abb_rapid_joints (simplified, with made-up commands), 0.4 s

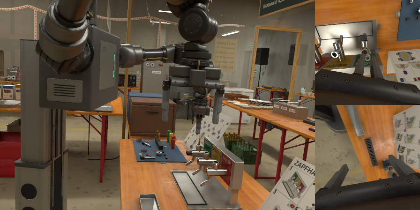R joints 140 47 -134 122 -70 25 -124, 437 -361 1170, 0 0 -100, 99 17 0, 110. L joints 100 34 -113 107 -71 3 157, 505 253 997, 0 0 -100, 7 100 0, 15. Torso joints 824. Base. Camera 409 -989 1287, -8 99 -15, 99 9 7
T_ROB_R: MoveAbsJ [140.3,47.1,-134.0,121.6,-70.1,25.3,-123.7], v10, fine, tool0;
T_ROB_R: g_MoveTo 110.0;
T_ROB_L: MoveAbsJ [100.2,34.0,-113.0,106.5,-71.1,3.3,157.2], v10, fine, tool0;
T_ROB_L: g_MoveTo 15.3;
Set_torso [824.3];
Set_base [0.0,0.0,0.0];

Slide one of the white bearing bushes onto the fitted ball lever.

T_ROB_R: MoveAbsJ [140.3,47.2,-134.0,121.6,-70.1,25.3,-123.7], v10, fine, tool0;
T_ROB_L: MoveAbsJ [100.5,31.3,-115.3,103.7,-68.9,4.2,154.9], v50, fine, tool0;
T_ROB_L: g_MoveTo 9.5;
